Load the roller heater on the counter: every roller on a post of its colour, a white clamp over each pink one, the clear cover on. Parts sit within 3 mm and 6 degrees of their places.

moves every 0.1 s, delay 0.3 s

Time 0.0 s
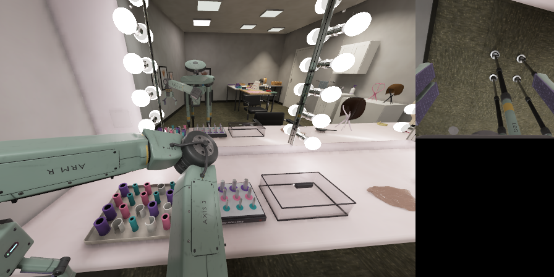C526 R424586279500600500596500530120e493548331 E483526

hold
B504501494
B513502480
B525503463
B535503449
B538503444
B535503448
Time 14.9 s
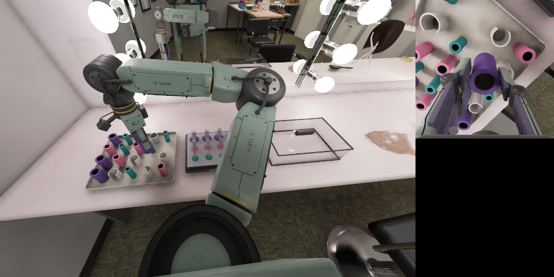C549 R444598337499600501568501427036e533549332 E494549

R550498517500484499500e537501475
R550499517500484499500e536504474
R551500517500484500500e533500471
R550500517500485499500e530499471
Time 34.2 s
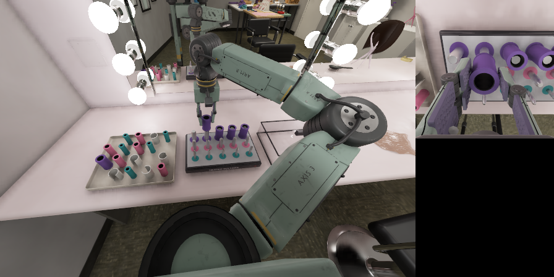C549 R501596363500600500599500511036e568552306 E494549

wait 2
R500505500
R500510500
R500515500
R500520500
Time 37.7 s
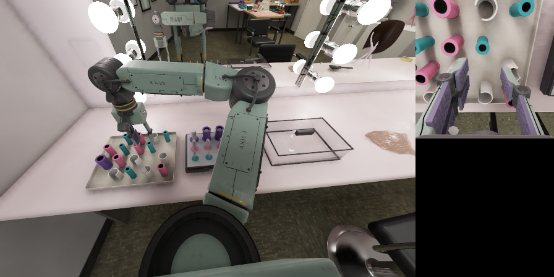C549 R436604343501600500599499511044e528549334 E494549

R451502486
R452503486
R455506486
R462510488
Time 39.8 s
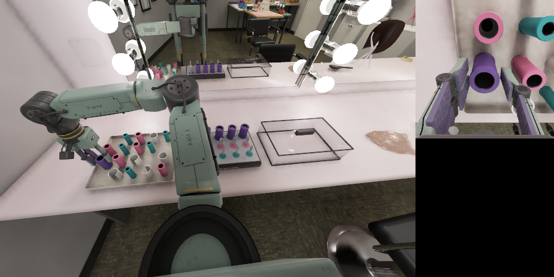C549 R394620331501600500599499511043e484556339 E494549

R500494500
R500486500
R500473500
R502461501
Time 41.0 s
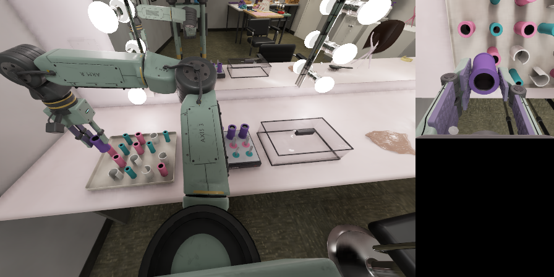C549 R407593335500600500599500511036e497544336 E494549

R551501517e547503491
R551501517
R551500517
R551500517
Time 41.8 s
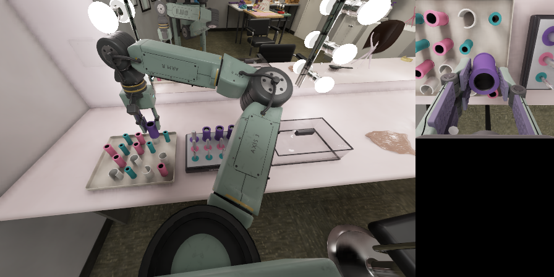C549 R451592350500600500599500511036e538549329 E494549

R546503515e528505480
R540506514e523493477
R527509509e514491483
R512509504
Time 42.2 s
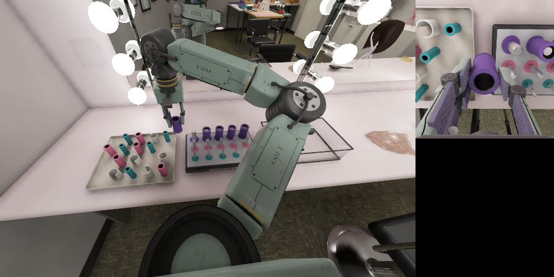C549 R473592358500600500599500511036e553553321 E494549

R503506501
hold
R500500500
hold
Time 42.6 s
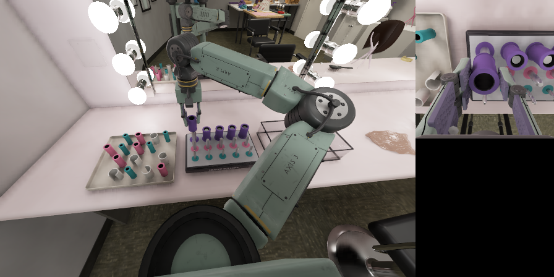C549 R486595362500600500599500511036e561552315 E494549

R500501500
R500505500
R500510500
R500516500
R500520500
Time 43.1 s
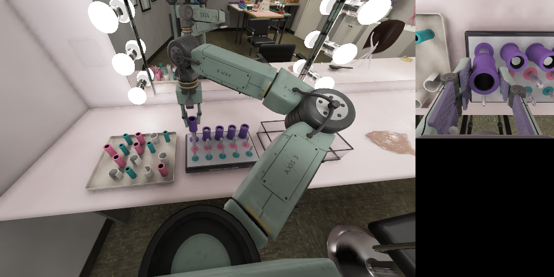C549 R486596362500600500599500511036e561552314 E494549

R500524500
R500526500
R500522500
R500514500500500500510
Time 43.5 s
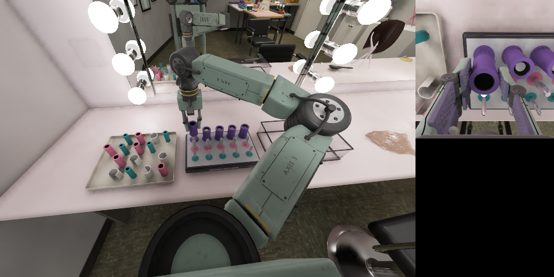C549 R486604362500600500599500511036e562555315 E494549

R500507500500500500508
R500502500
hold
hold
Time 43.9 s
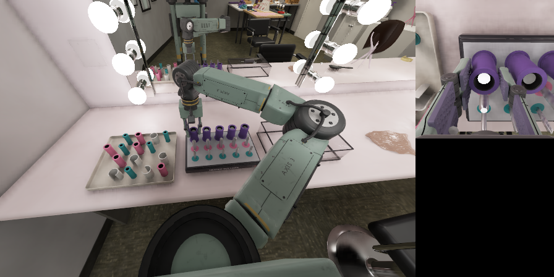C549 R486612362500600500599500511037e563560316 E494549

hold
R500496500
R500490500
R500482500
R499476498
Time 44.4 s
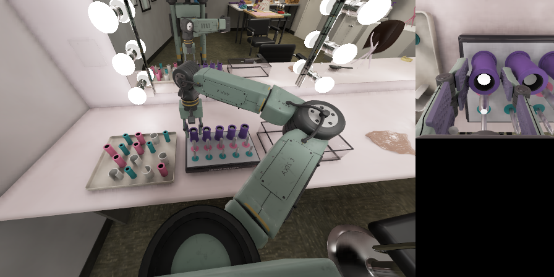C549 R486612362500600500599500511044e563560316 E494549

R490478487
R481485474500500500492
R474494466
R471502462
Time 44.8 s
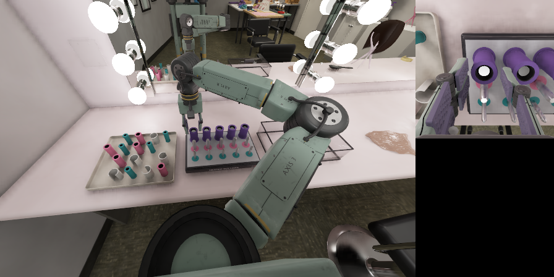C549 R486605362500600500599500511044e562556315 E494549

R471507461
R471507461e488491507
R471508460
R471509461
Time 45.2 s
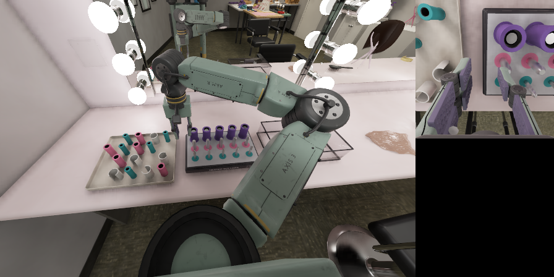C549 R475601348500600500599499511036e559552316 E494549

R474511466
R479513472
R488513483
R494512492
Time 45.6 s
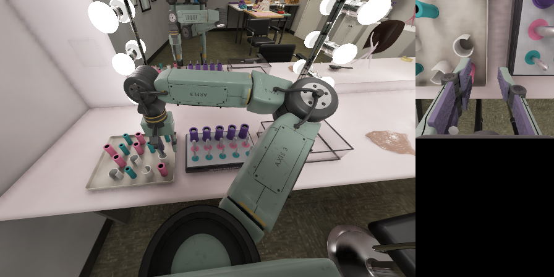C549 R463605331501600500599499511036e552548320 E494549

R498507498
hold
hold
R500505501
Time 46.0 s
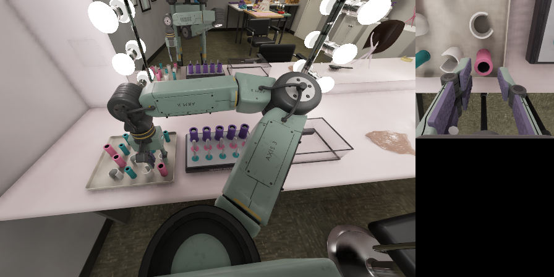C549 R457610322501600500599499510036e547548324 E494549

R500511501
R500518500
R500521500
R500517500
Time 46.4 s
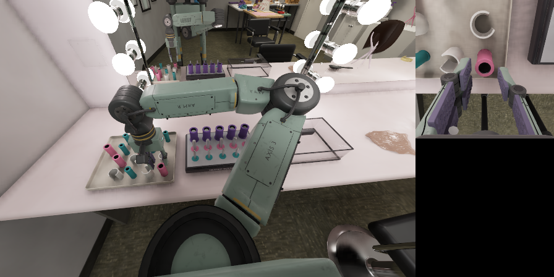C549 R457612322500600500599500511036e547549324 E494549

R500511500500500500488
R501505500
R501502500
hold
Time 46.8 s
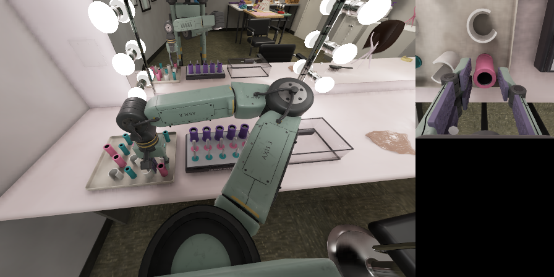C549 R457620322500600500599500511036e547552326 E494549

R500500500
R500495500
R500487500
R500474500
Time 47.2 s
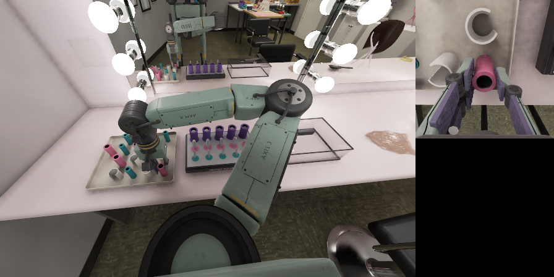C549 R457621322500600500599500511028e547553326 E494549

R501462501
R506454503
R514454505500500500500
R527461510e523492478
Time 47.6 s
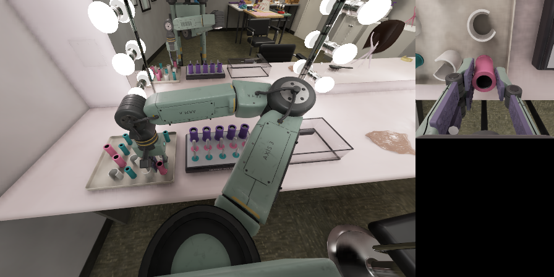C549 R457615322500600500599500511028e547550325 E494549

R538472514
R546484516
R550493517
R550498518
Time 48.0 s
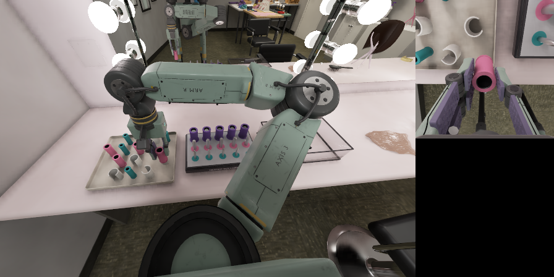C549 R463596325500600500599500511028e553545318 E494549

R550500518e529507466
R550501518e526498461
R551501518e522495460
R550500518e517495464
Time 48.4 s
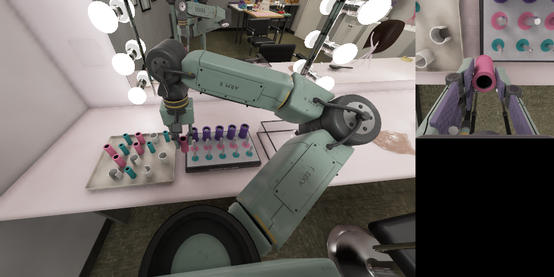C549 R484591332499600500599501511028e568552306 E494549

R550500518e514502471
R549500518e512507477
R549501518e508496475
R550500518e506494477
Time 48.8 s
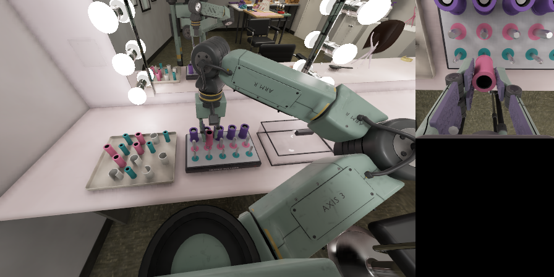C549 R506592340499600500599501511028e578551289 E494549

R549500517e506503484
R546503517e505508491
R540506515
R525509509
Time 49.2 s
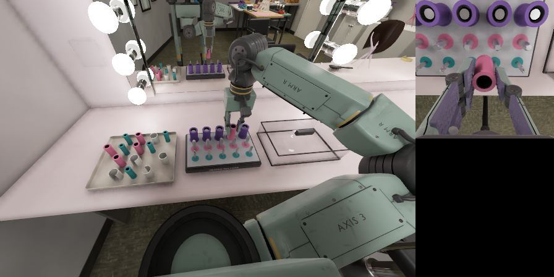C549 R528592348499600500599501511028e582551279 E494549

R512511504
R503507502
hold
hold
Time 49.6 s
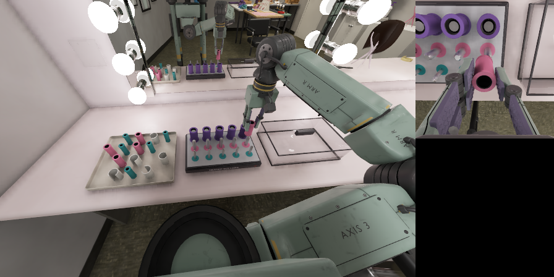C549 R544594354499600500599501511028e584555276 E494549

hold
R500505500
R500510500
R500516500
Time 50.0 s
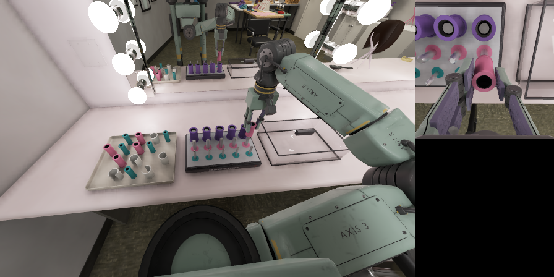C549 R545596354500600500599500511028e585556276 E494549

R500520500
R500524500
R500526500
R500521500
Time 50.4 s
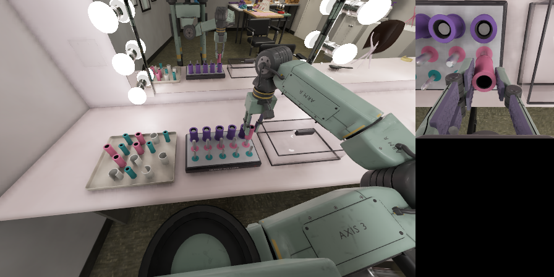C549 R545601354500600500599500511028e585558276 E494549

R500514500500500500510
R500507500500500500508
hold
hold
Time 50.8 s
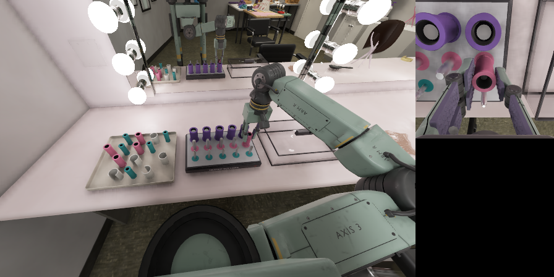C549 R545611354500600500599500511028e587563275 E494549

hold
hold
R500496500
R500490500
R500482500
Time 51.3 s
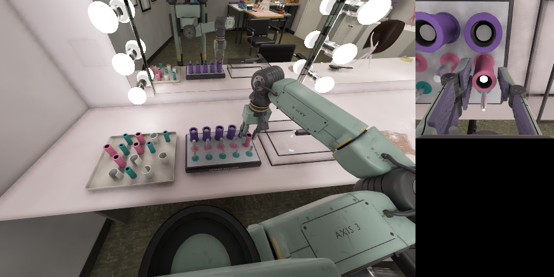C549 R545612354500600500599500511036e587564275 E494549

R497476500
R483476499
R467481499
R456491498
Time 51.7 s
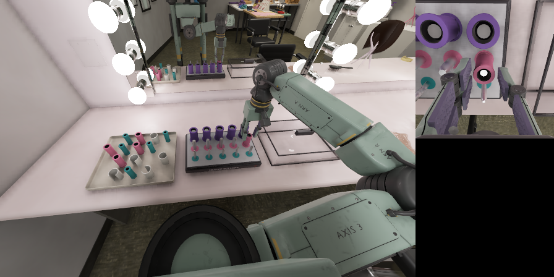C549 R545606354500600500599500511036e586562275 E494549

R450498498
R448502498e487489526
R447502498e485488527
R448502498
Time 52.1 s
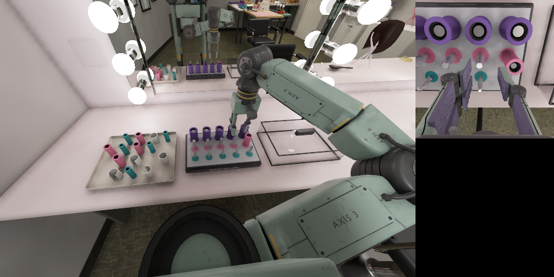C549 R530600354500600500599500511036e583557281 E494549

R447502498
R448503498
R448503498
R448502498
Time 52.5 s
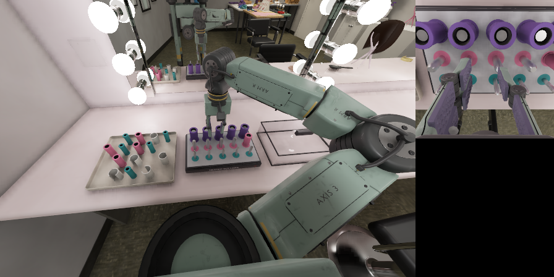C549 R507600353501600500599499511036e576552294 E494549

R449502498
R449502498
R449503498e466506534
R449504498e464510534
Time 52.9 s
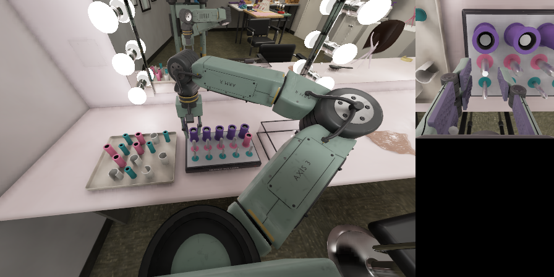C549 R484602352501600500599499511036e565548308 E494549

R447505498
R448504498
R449504498
R449504499
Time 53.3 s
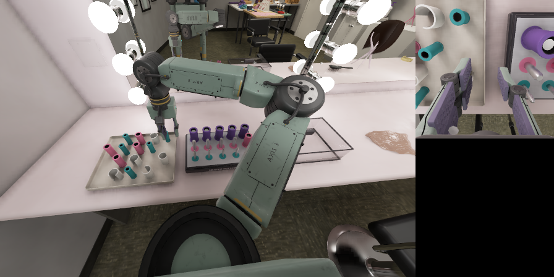C549 R461603350501600500599500510036e549549323 E494549

R449505498
R454508498
R462511499
R476512500
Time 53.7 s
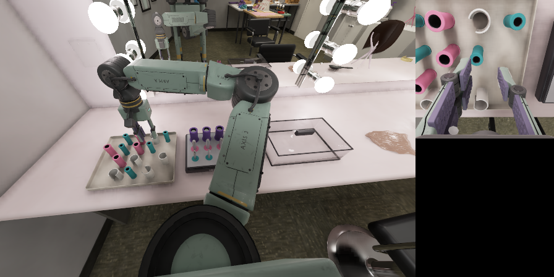C549 R438605350501600499599499511036e529548333 E494549

R489511500
R497507500
hold
hold
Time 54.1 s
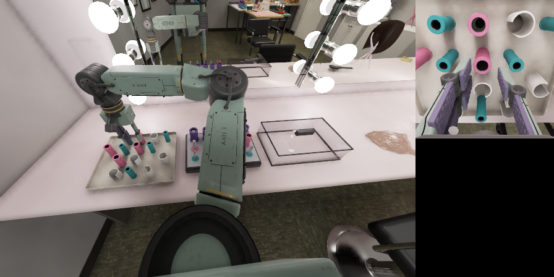C549 R424610349501600500599499511036e514550337 E494549

hold
R500505500
R500511500
R500518500
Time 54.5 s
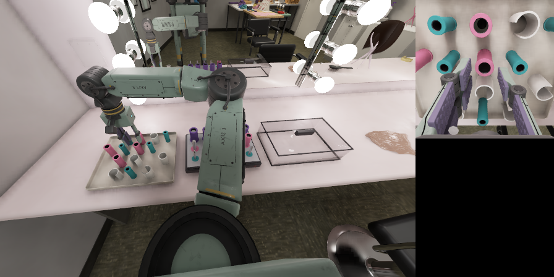C549 R424611349500600500599500511036e514551338 E494549

R500521500
R500517501
R500510500500500500488
R500505500
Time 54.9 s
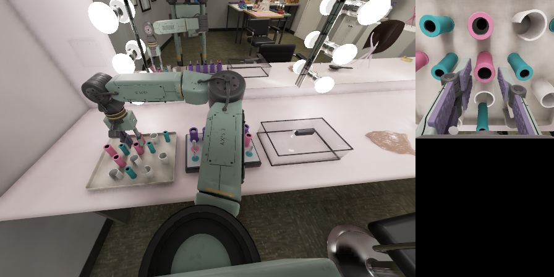C549 R424617349500600500599500511036e514553339 E494549

hold
R500501500
R500500500
R500495500
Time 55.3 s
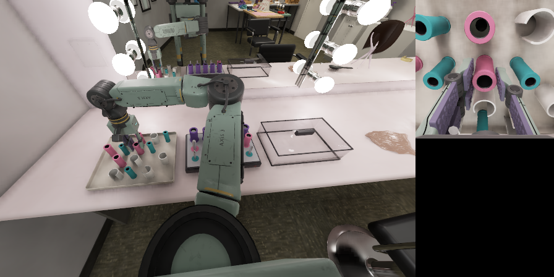C549 R424621349500600500599500510028e514556339 E494549

R500487500
R500473500
R502461500
R509455500
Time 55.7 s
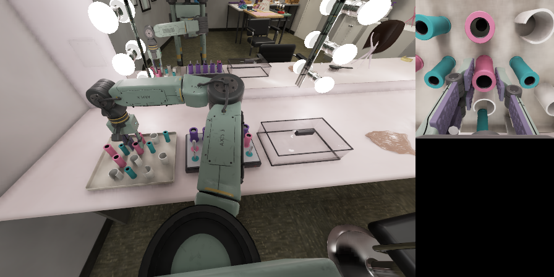C549 R424620349500600500599500511028e514555339 E494549

R517455501
R530462501
R542473501e537487484
R550484502
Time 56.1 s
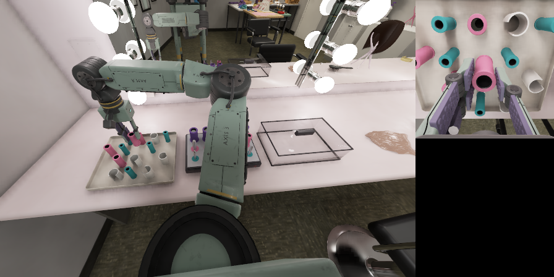C549 R427603349500600500599500511028e515549337 E494549

R552493502
R552498502
R554500502
R553501501
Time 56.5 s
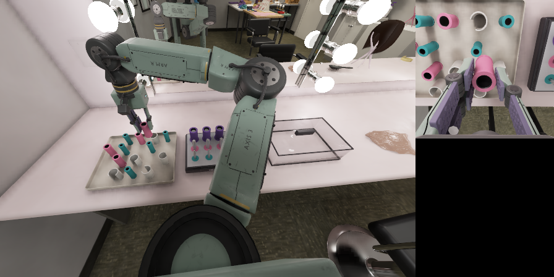C549 R445592350500600500599500510028e530543330 E494549

R554501501
R554500502
R553500502e536508470
R552501502
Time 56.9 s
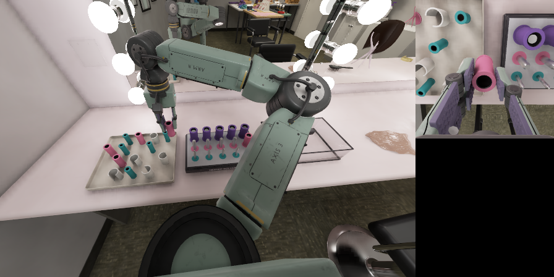C549 R468592351500600500599500511028e550546321 E494549

R553500501
R553500501e527502464
R552500502e523493461
R552500502e520499465
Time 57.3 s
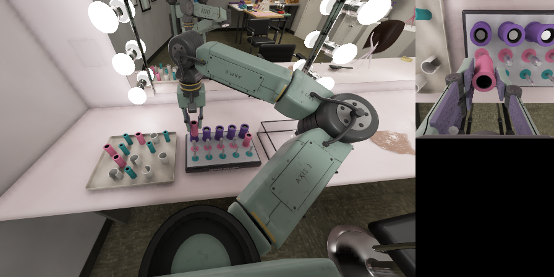C549 R492592351500600500599500511028e566551308 E494549

R551501502e518508470
R547503502e514505472
R542505501e510495472
R527508501e506494480
